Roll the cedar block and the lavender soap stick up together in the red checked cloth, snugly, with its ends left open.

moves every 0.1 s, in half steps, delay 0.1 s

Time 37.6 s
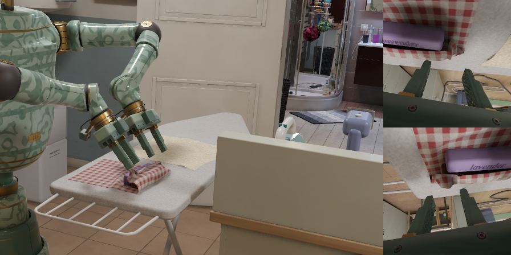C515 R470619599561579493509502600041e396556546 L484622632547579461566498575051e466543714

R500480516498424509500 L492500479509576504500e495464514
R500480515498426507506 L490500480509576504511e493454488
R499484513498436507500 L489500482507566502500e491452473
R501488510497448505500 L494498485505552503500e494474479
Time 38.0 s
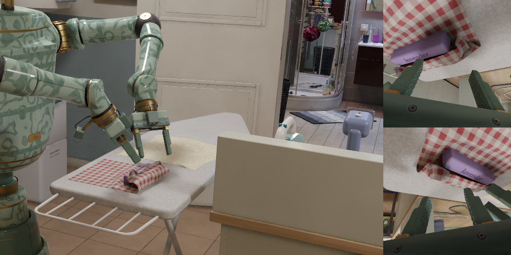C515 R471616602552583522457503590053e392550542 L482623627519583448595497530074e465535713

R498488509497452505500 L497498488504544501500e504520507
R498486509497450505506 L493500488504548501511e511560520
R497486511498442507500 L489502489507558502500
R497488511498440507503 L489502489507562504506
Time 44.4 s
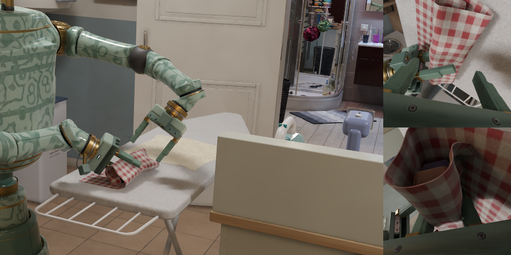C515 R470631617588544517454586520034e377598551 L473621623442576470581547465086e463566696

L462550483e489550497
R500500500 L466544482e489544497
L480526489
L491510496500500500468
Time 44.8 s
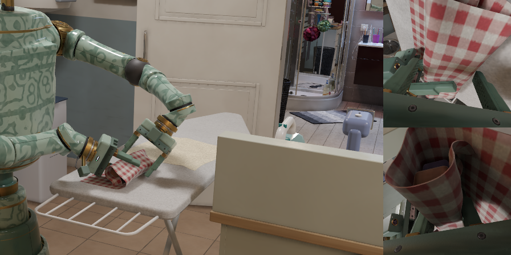C515 R470631617590541516457588519034e376600551 L467630620443576471581547465084e461574696

L496504501
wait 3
L499500502500500500496
hold
hold
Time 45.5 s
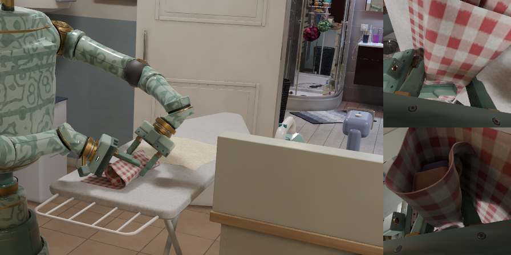C515 R470631617590541516457588518034e376600551 L467630620443576471581547465057e461574696

R499498498500500500518
hold
hold
hold
R473500499 L500500500499500496500
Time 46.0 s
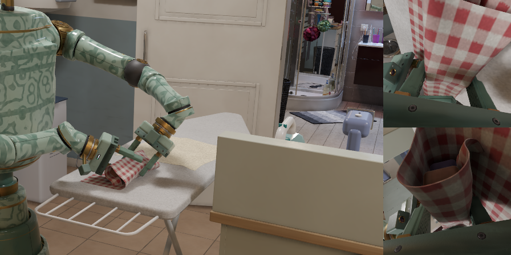C515 R471629616591540515458589518051e376599551 L466630620443576471581547465057e461574696

R432482495 L500504500495500491500
R417462491506500513500e462474460 L499508498490498478500
R433452489515500531500 L498516499483500461500
R461454488522500550510e524418456 L501522502478500448500
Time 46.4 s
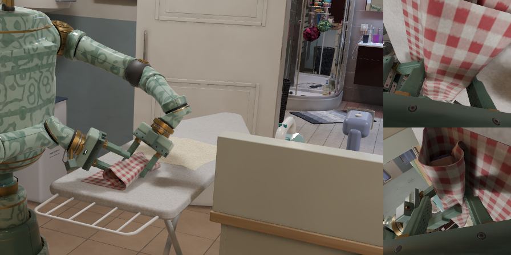C515 R457622614586549518448582523052e370594544 L466633619457583465588530463057e462575703

R489462489525500564500e548398464 L502516501474500443500
R505464486527500571500e554396477 L504512501474500443500
R517468485530498575500 L504502501474500441500
R525474485532500574500 L502492501472502435500
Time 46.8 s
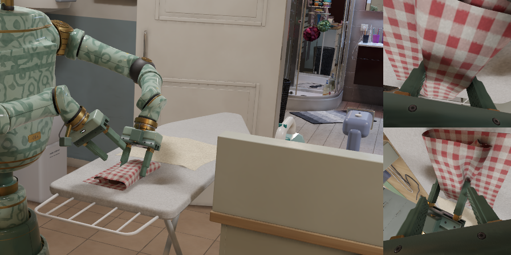C515 R456615612558577528419548534062e381573539 L466634620490586451592489461057e463576718

R533480485532500574500e564458529 L502490499472500433500
R536492488532500574500e570482545 L504488499472500435500
R533500493532500572500e577490562 L507490496472500435500
R530508496528500565500 L507488496475498438500
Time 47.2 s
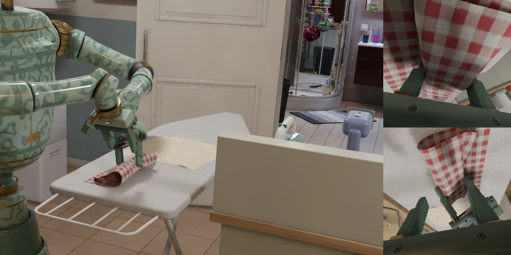C515 R463613609510587549409489539062e396567548 L466631620527570434574440468057e458585727

R521520503523500556500 L506486500477496444500
R508530514516502535500 L504486501480498458500
R497534526506502513500 L502488499488498472500
R486548539 L498490501494498485500
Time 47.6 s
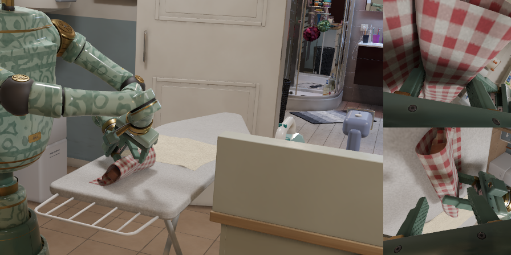C515 R467617611481577561419453534062e406570561 L467628620549545425547414479057e451596731

R482566550 L498496501
R484556542 L501500502499500498500
R491530519500502500469
R495510503 L500498500
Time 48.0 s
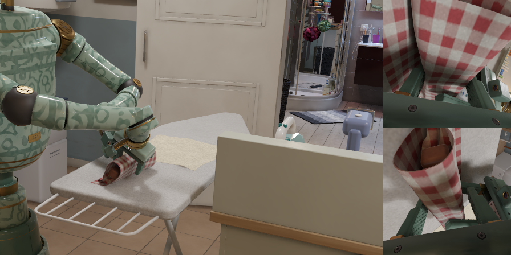C515 R464629620481577561419453534062e405576563 L467627620551541425544412481057e450597731

hold
hold
R498500501
hold
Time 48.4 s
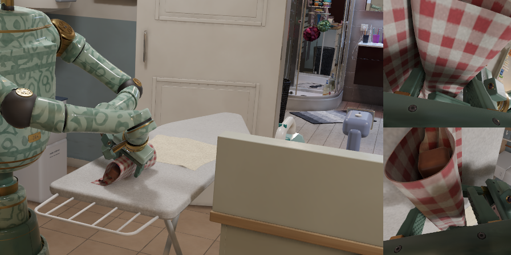C515 R463630620482577561419453535045e405577563 L467627620551542425544412481057e450597731

L498498501500500500519
hold
R500498500500500500496
hold
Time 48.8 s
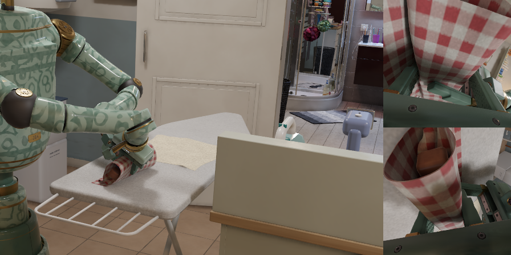C515 R463630620482577561419453535034e405577563 L467626620551541425543412481076e451596731

hold
R500502500498500494500 L485496521
R500504500495500489500 L467482548
R500512500489500474500 L465466555506500515500
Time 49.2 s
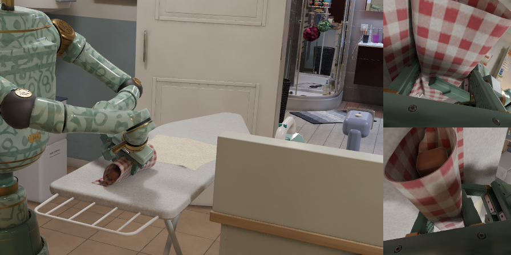C515 R463631620487580559416459536034e404577561 L462624626550543425545413480076e449596736

R502520499482500457500e468504459 L474460548514500536510
R503520497478500448500e463502454 L490464532523500554500e550410507
R505514495477500444500 L506468515530502565500
R509512494476500440500 L518470504533502568500
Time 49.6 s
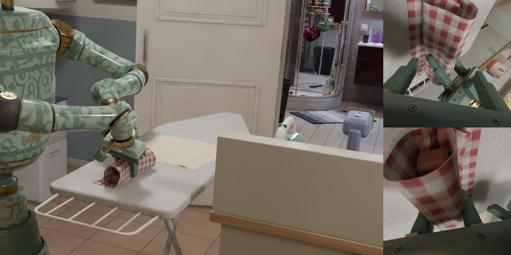C515 R464634619516587547408495539035e396578552 L461617632531567433571437469086e458579739

R509506495473500437500 L526476497532500572500
R509500495472500435500 L533482491532498574500
R509500494472500435500 L535490484532498574500e520470428
R511498493472500435500 L532502481530500575500
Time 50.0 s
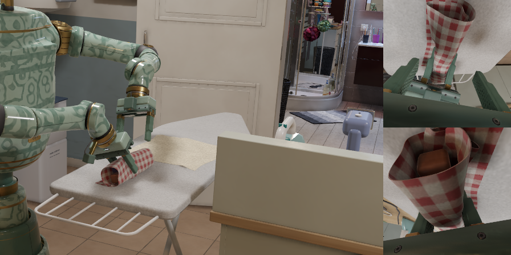C515 R465633619556577530418546535035e387583547 L468613630488587452592491461086e465565727

R511494495473500437500 L526510481530500573500
R509496495476502442500 L520516480527500563500
R507496494478502448500 L509526481522500552500
R503496495483502459500 L491536484513498532500e482536434
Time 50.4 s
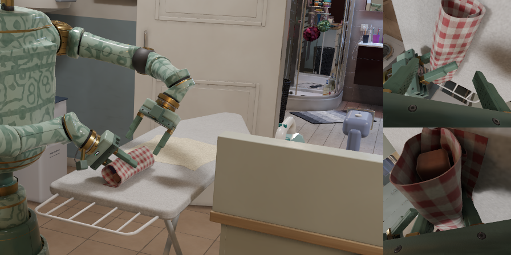C515 R467631618584551519446581523035e378596549 L472617626446578470583543464086e464567703

R501496498489502474500 L477540485
R502498499493502488500 L467546486
L462550483
R499500498 L469538485
